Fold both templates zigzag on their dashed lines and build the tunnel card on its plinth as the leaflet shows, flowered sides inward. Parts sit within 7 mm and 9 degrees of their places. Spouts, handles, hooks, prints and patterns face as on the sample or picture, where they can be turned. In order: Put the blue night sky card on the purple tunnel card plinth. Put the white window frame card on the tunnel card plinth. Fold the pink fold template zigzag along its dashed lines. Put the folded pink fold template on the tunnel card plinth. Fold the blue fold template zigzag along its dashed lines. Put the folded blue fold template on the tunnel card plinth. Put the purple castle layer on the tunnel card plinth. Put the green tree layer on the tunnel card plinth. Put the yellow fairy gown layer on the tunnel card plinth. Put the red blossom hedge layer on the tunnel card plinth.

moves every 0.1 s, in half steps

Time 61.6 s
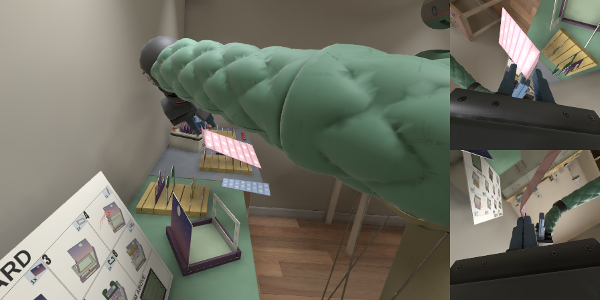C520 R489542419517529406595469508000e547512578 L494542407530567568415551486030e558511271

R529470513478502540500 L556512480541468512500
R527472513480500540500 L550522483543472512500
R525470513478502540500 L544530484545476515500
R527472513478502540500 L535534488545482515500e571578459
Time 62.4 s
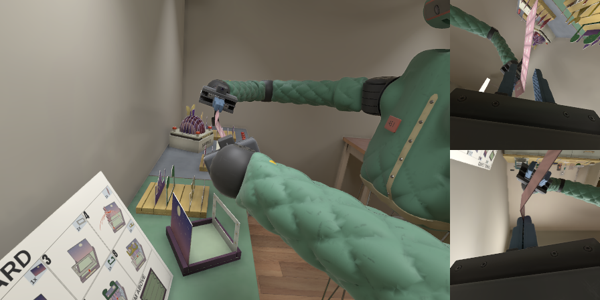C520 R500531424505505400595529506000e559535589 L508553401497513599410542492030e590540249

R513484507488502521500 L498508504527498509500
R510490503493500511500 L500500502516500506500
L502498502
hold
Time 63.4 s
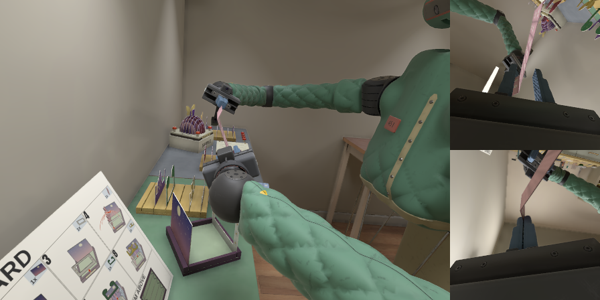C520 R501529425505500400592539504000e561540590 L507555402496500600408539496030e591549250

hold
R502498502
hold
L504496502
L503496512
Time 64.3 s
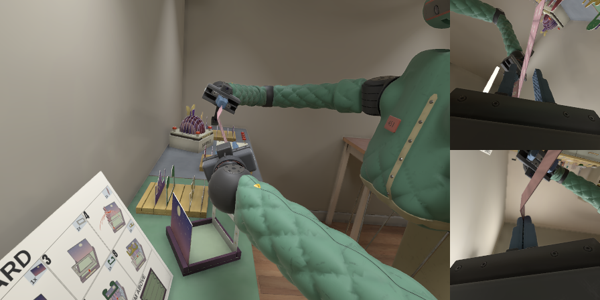C520 R501529425505500400592539504000e561540590 L507555410496498600408538497030e586553254

L501498530
hold
L504496502
hold
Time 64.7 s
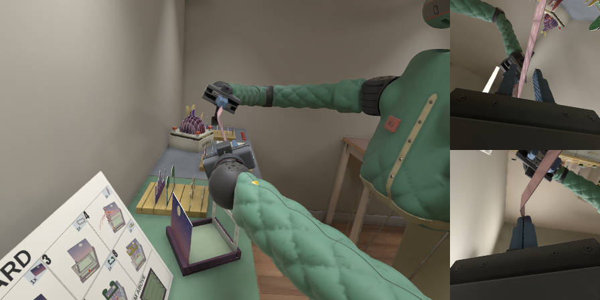C520 R501529425505500400592539504000e561540590 L507555413496498600408538497030e583554256

L502498500500500500470
hold
hold
hold
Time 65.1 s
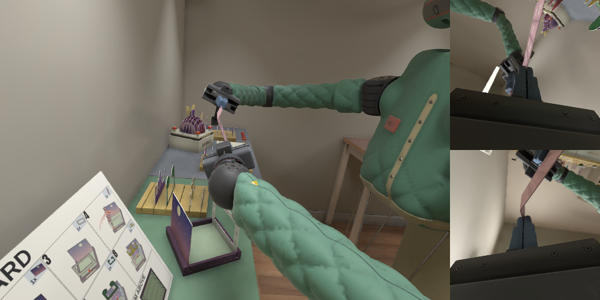C520 R501529425505500400592539504000e561540590 L506555414496498600408538497000e583554256

hold
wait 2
R502496500501500494500 L502498500499500508500
R502496500500502484500 L502498500500500516500
R504494500501502472500 L502498500499500530500
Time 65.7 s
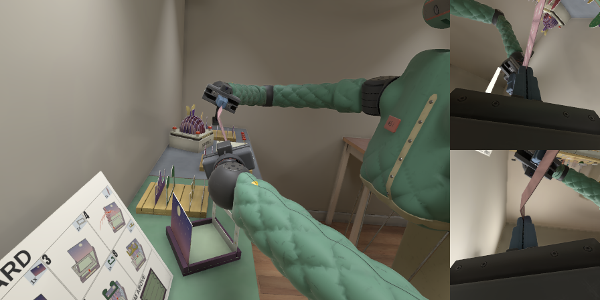C520 R501529425504500400594534504000e561539590 L507555413496498600406533497000e583555256

R504494500502500460500 L502496500498498540500
R504496500503500452500 L502496500499498548500
R506500501503502452500 L502496500499498548500e499528510
R508502501502502456500 L502494500498498544500
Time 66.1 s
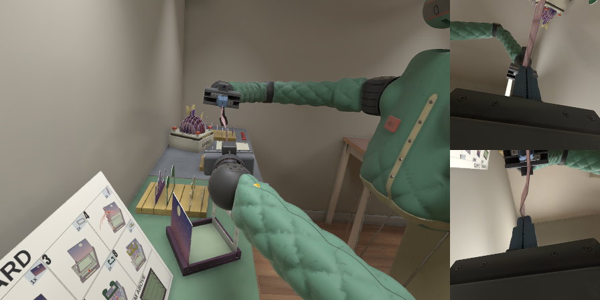C520 R501528425503500400600503503000e561534591 L507555413496498600400501496000e584560257

R508506501501500468500 L502494500499498532500
R512506499501500492500 L502496500501500508500
R514504499500500516500 L502498500502500484500
R516504500499500534500 L502496500503500468500
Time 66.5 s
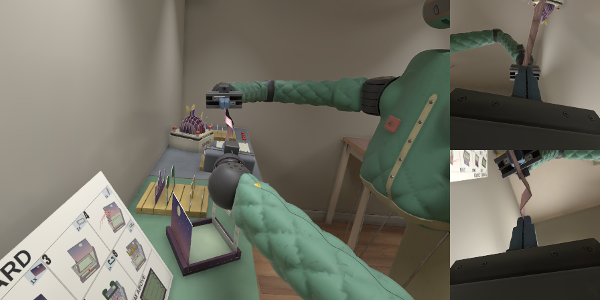C520 R503530425503500400600494503000e562534592 L507555413496498600400493496000e585560258

R518506502498498542500 L502498502502500458500
R516508502498498544500 L502496502503500454500
R512512501497500546500 L502496500503500454500
R508514499499500548500 L502496500503500452500
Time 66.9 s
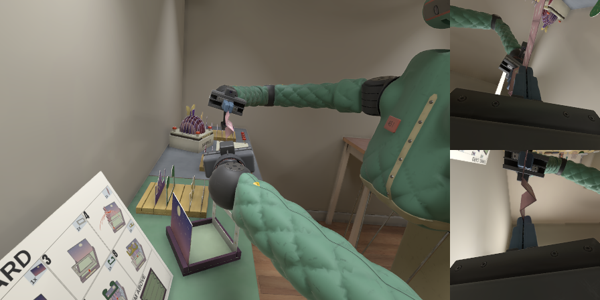C520 R506532426504500400597522504000e563540592 L507555413496498600402521496000e584556257

R504514500499498548500 L502496500503502452500e486478503
R504516500497498548500 L502498500503502452500
R502520500497500550500 L502498500503500450500
R502522500497500552500 L502496500503500448500
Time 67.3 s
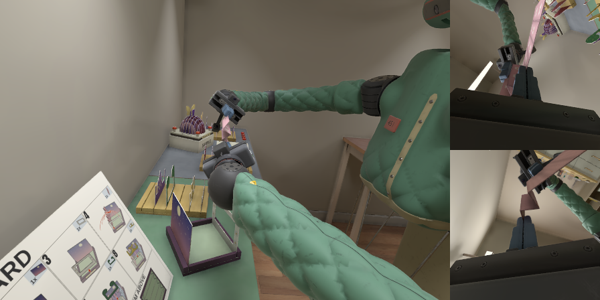C520 R506536426505500400581559504000e564548591 L507555413496498600419558498000e582551256

R502522500499498552500 L502496500503500448500
R502524500499498550500 L502496500503502450500
R502526500497500550500 L502498500503502450500e483476504
R502526500497500550500 L502496500501500452500
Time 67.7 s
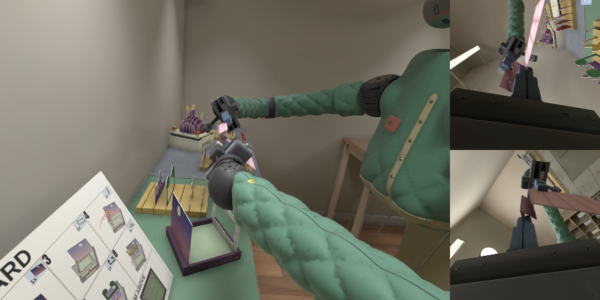C520 R506542426505501400553585503000e566556589 L507555413496497600446584500000e581546255

R504524500497498546500 L502496500501500454500
R504518500499500534500 L502496502501500466500
R502512500500500520500 L502498502502500480500
R502504500499500510500 L502496500501500490500
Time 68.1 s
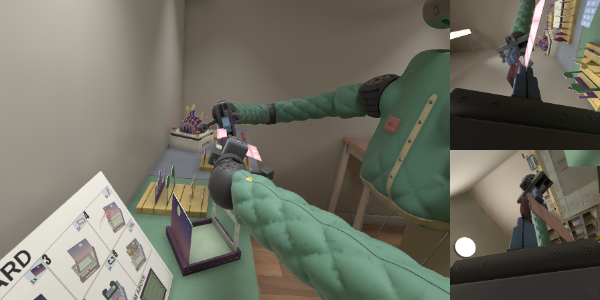C520 R506546426506501400529596503000e567563588 L506555413496498600469595501000e580541255

L504496500
hold
hold
hold
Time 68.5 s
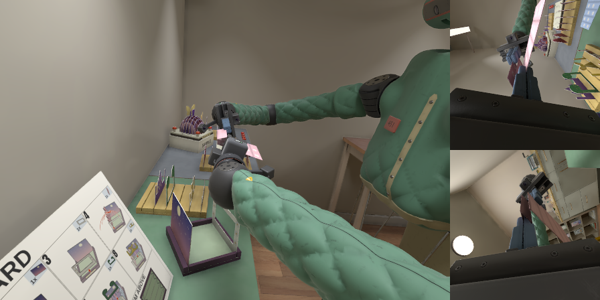C520 R506547426506501400528596502000e568564588 L506555413496498600471596501000e580541255

hold
R500490498503502492500 L504498502501502508500
R500482498504502484500 L504500502500502518500
R502470498503502470500 L504500502501500532500
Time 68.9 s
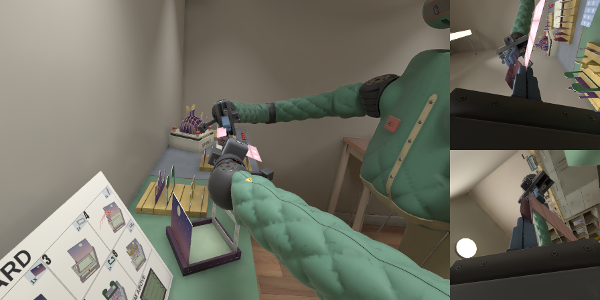C520 R506545426505502400533594503000e567561588 L507555413496498600465594501000e580542255

R504462498502500458500 L504498500500500542500
R504456498503500452500 L504496500497500550500e497524508
R504458496503502450500 L502496500497498552500
R504460498501502450500 L502498502499498550500
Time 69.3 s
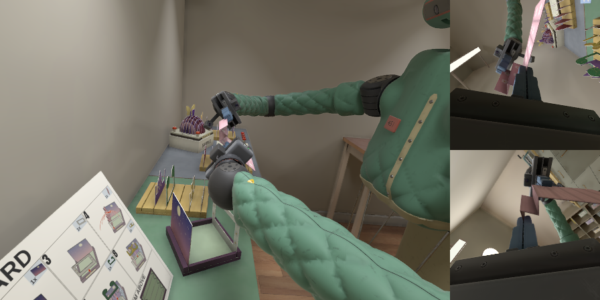C520 R506537426505501400562578504000e565551590 L507555413496498600436577499000e582547255

R504464498501500452500 L504498502499500546500
R502474498501500466500 L502496502498500536500e493516507
R502484498502500478514 L502496502498500524500
R502492500501500490500 L504498502499500510500
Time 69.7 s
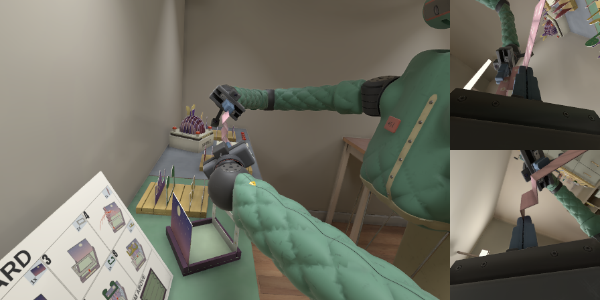C520 R506532425504501400580560504000e563544591 L507555413496497600419558499000e582551256

R502496500500500500528
R502504500500500518500 L502498500
R502510498499500534519
R500518500499500550500
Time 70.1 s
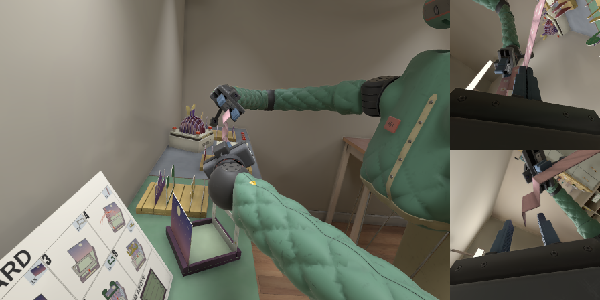C520 R506533425504502400574567504052e563546590 L507555414497497600417556499000e582551256

R498520500498500558503
R498514500499500554500
R498506500500500542500
R500498500500500524500
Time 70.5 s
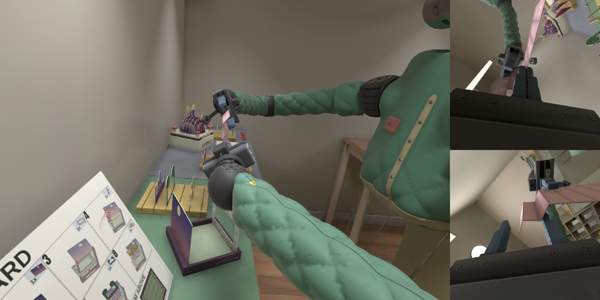C520 R505537425504503400544590504055e564553589 L507555414497497600417556499000e582551256

hold
hold
hold
hold
R504500502499500506500
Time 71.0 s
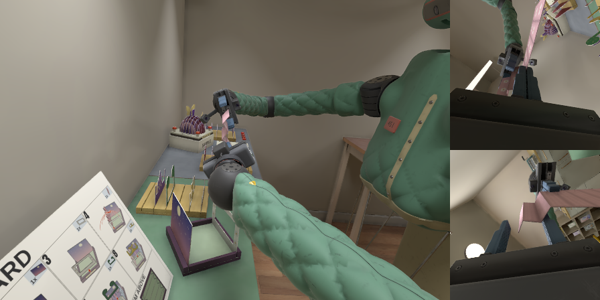C520 R505537425503503400541591504055e564554589 L507555414497497600417556499000e582551256

R506504505499500510497
R510508505499500512500
R512510503499500514500
R510508501499500512500
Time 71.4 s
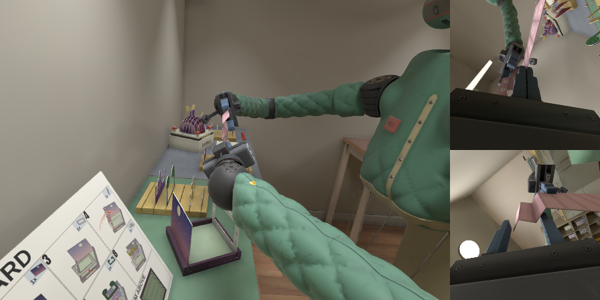C520 R506539426503502400533594503052e566556589 L507555414497497600417556499000e582551256

R504502500499500512493
R502498500500500522500
R502496500499498528493
R504498498499500512500
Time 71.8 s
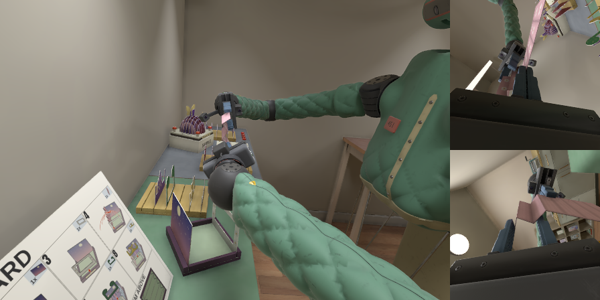C520 R506539426503502400519598503038e567559589 L507555414497497600417556499000e582551256

R504504500501500488492
R504508500502500476495
R504508500501500472495
R502508500501502470500
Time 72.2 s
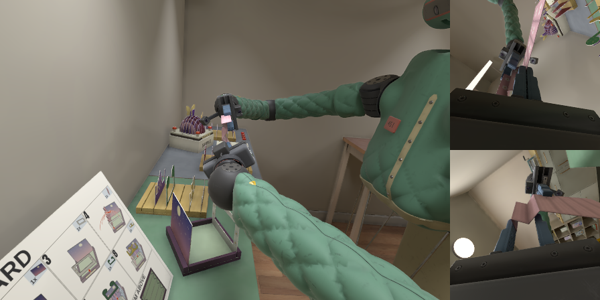C520 R507541426504503400529596504034e567558589 L507555414497497600417556499000e582551256

R500508502501502466480
R500512502502502456500
R498514500501502446493
R500508500502500462486
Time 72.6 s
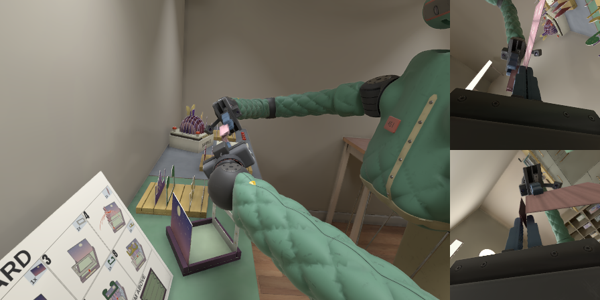C520 R506544426503502400560580504008e566555590 L506555413496497600417556498000e582551256

hold
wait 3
L504496500
R500500500
hold
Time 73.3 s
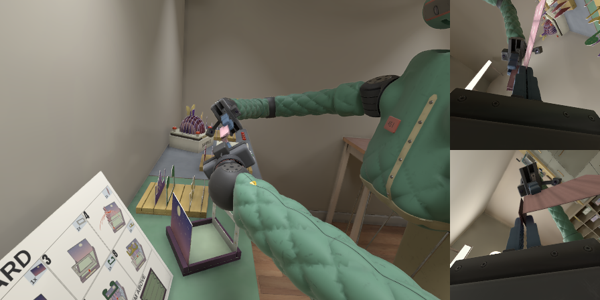C520 R506544426504502400565576504007e566554590 L507555413496498600418557498000e582551256

hold
L504496500500502502514
hold
hold
hold
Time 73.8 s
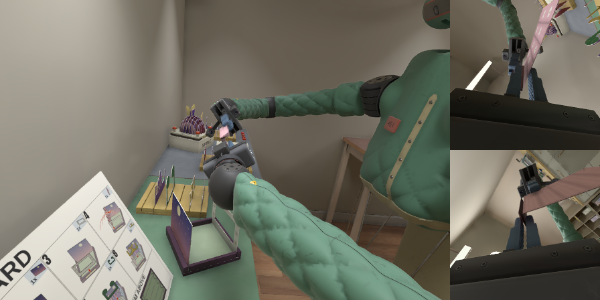C520 R506544426504502400565576504007e566554590 L507555413496498600417556498014e582551256

hold
hold
R498492500 L506504501
R492480499 L514514501
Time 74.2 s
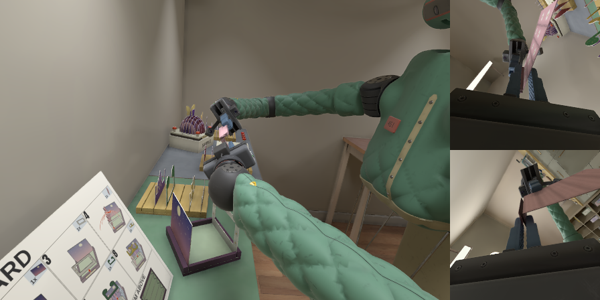C520 R505544426504503400565576504007e566554590 L507556414497498600417556499014e582551256

R486472499 L518520502
R484470498 L520524502
R490478499 L516518502500500500486
R496486500 L510508501
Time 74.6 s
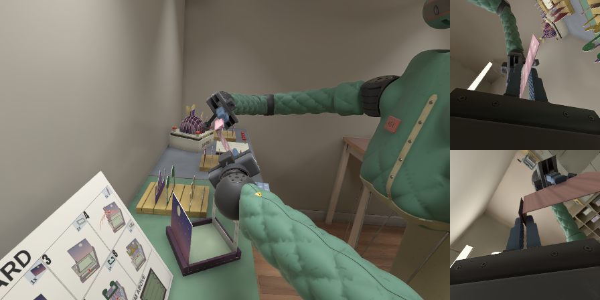C520 R502539426504503400565576504007e564551589 L510560414497498600417556499014e584554255

hold
hold
hold
hold
R502498500498500496500
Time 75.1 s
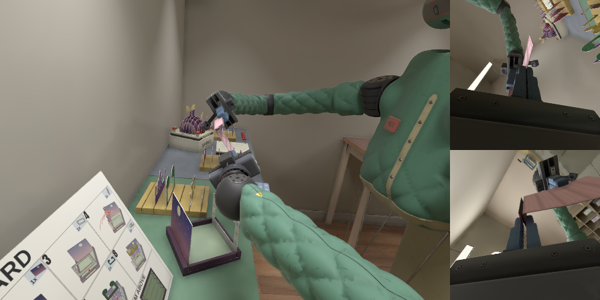C520 R502539426503503400565576504007e563551589 L510561414497498600417556498000e585554255

R500498500499500490500 L502498500500500504500
R498496500500500480500 L502498500501500508500
R496496500501500466500 L502496502501500514500
R494496499500502456500 L504496500500500520500
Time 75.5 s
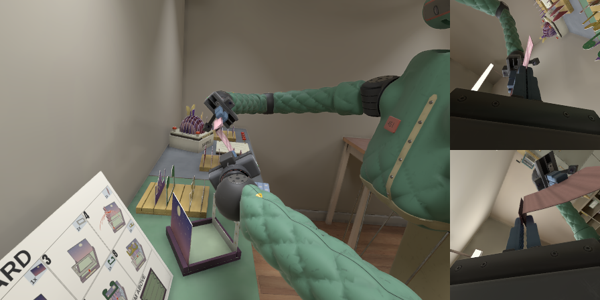C520 R501539426503502400576565504007e563549589 L510561414497498600414551498000e585555256

R494496499501502452500 L504496500500500524500
R498496500501500452500 L502496500501500528500
R504496500501500452500 L502496502500500536500
R510498499500500458500 L502496500500498538500
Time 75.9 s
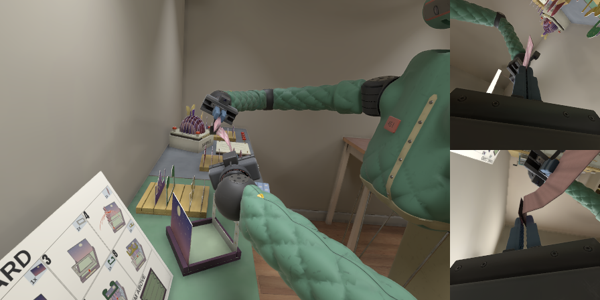C520 R500538426503502400593535504007e562543590 L511561414497498600405532498000e586558256

R514498499502500464500 L502494500501498532500e497520510
R518496500 L502494502502500518500
R520496500500500500500 L502496502502500500500
R522498500499500514500 L502498502501500486500
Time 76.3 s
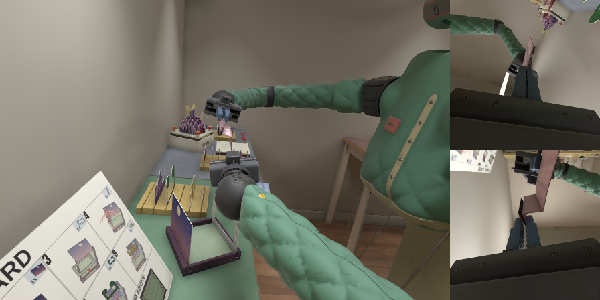C520 R503538426503503400598521503007e563540591 L511561414497498600402519497000e586560256

R522500500498498522500 L502496500502500478500
R522502500498498524500 L502496500502500476500
R522506500497498526500 L502496500503500474500
R520508500497498526500 L502498502503502474500
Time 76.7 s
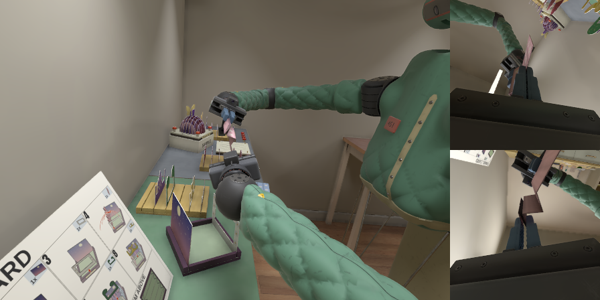C520 R507539426503503400593537504007e565543592 L511561414497498600406535497000e586557256

R518512502497498526500 L502496502503502474500
R514514501497500526500 L502496502501500474500
R512516499497500526500 L502496500501500474500
R510516499497498526500 L502496500503500474500
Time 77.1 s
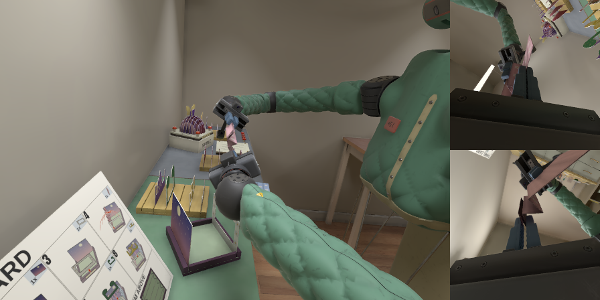C520 R510543426503502400584555504007e567549593 L511561414497498600415553498000e585555255

R508516499499498526500 L502496500503500474500
R504514500498500520500 L502498502502500478500
R504510500499500514500 L502498502501502486500
R502504500499500508500 L502496502501500492500
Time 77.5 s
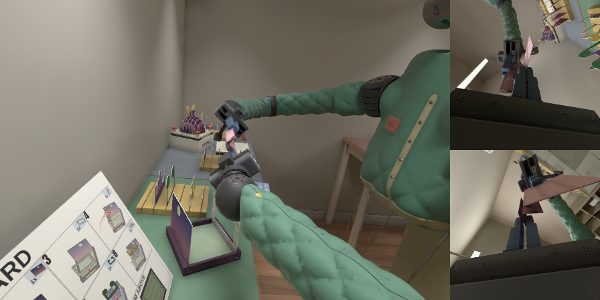C520 R510546426503502400575566504007e568553592 L511561414497498600424565499000e584553255

R502500498
hold
hold
hold
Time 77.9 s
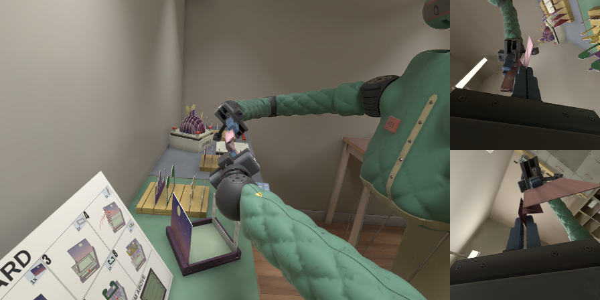C520 R510546426503502400574568504007e568553592 L511561414496498600425566499000e584553255

R502494498
R504490498 L502496502502502502500
R504484498500500498500
R504480498 L502496502500500504500
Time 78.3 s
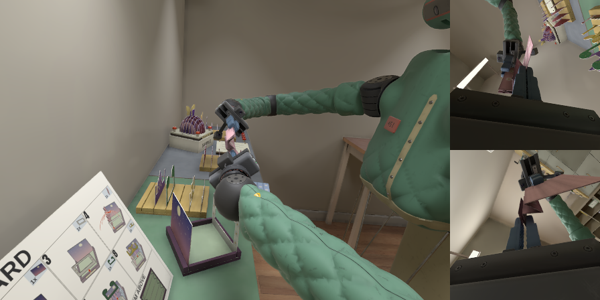C520 R510544426503503400574567504007e568552592 L510560414497497600424565500000e584553255

R502476498498498496500 L502496500500500504500
R498476498 L504496500500500504500
R494476497500500496500 L504498502502500504500
R494480497500500496500 L502498502502500504500
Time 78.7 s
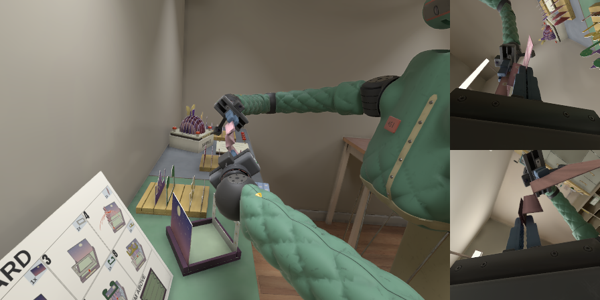C520 R509540426503503400576565504007e566549592 L511560414497497600422563499000e584554255

R496486498 L502498502500500504500
R498490498498500502510
R502490498499500514507
R504488498499500530508
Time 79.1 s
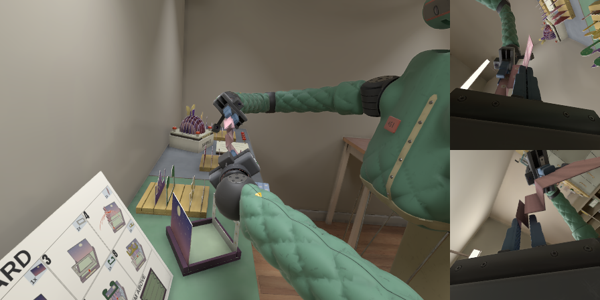C520 R509538426503503400572569504016e566548592 L510560414497497600422562499000e584554255

R504488500498498542500
R502488500497498548513
R504490500497498546500
R506488501498498544512
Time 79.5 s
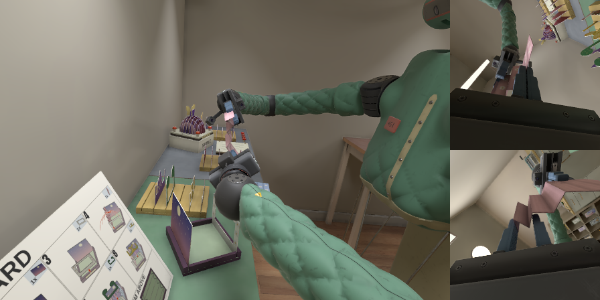C520 R509536426504503400545589504037e566552591 L510560414497497600422562499000e584554256

R508488501498500536500
R506488501498500524513
R500490500500500498500
R494488499501500474507
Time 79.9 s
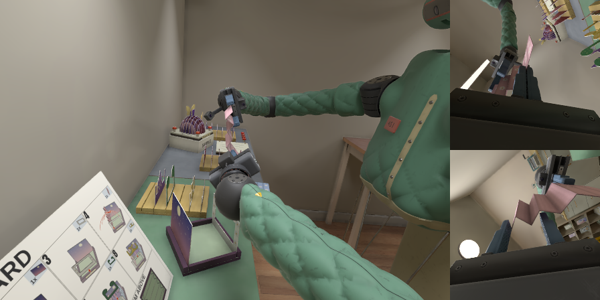C520 R509535426504503400537593504059e566554590 L510560414497497600422562499000e584554256

R494488499503502454500
R498492500502502444511
R504498500501502448500
R506504501502500464518
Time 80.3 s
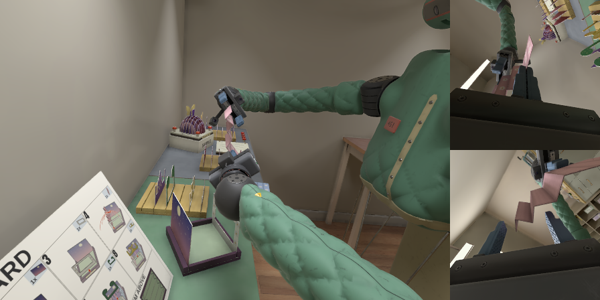C520 R508534426503502400568574504080e565548591 L510560414497497600422562499000e584554256

R506510501500500496500
R504514500500500522500
R500512500498500536500
R496506500499498534500
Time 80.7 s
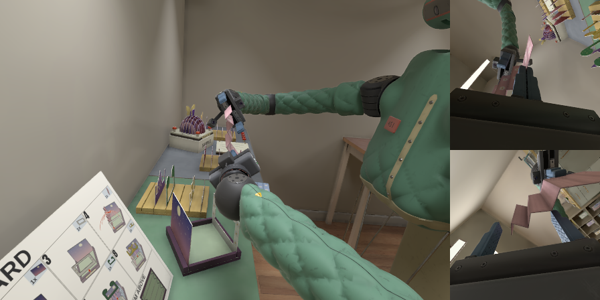C520 R508537426503502400556583504088e566551591 L510560414497497600422562499000e584554256

R498502500500498520500
hold
hold
hold
hold
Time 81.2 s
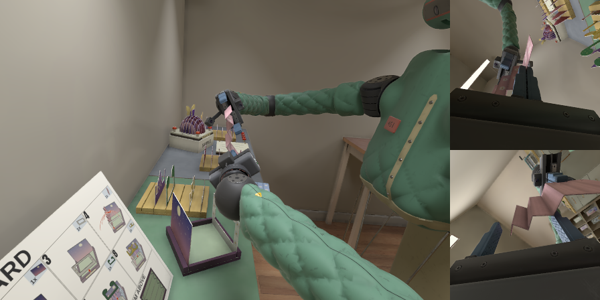C520 R508537426504503400551586504088e566552590 L510560414497497600422562499000e584554256

R504500502499500508500
R504502502499500514500
R504504502500500516500
R506504503500500516497
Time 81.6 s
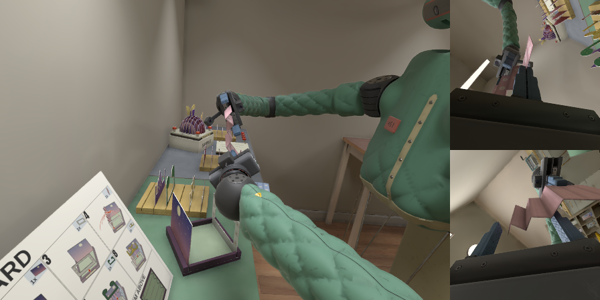C520 R508538426503503400544590504088e566554590 L510560414497497600422562499000e584554256

R508506503500500516500
R510510501498500516500
R506506501499500514500
R502502500499500514494
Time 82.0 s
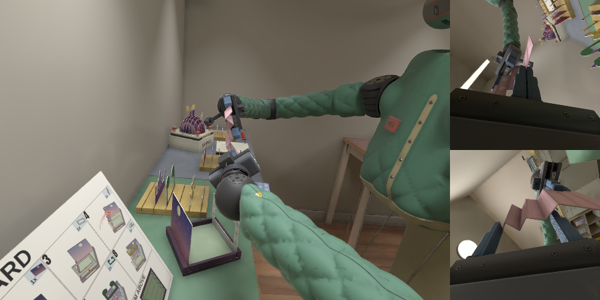C520 R509540426503503400533594504079e568557591 L510560414497497600422562499000e584554256

R496498500500500524500
R494498499499498532491
R498502500500498518500
R502508500500500496492
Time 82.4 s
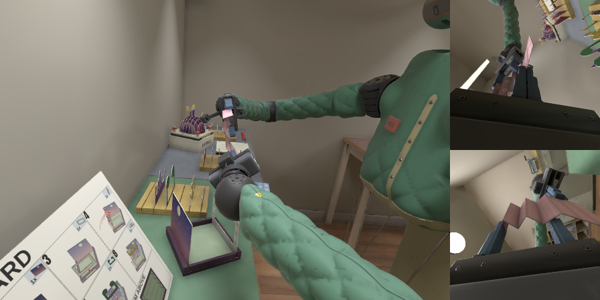C520 R508541426504503400519598504063e568560589 L510560414497497600422562499000e584554256

R506510501500502484500
R508510501500502482490
R508510501500500480500
R506508501502500478489
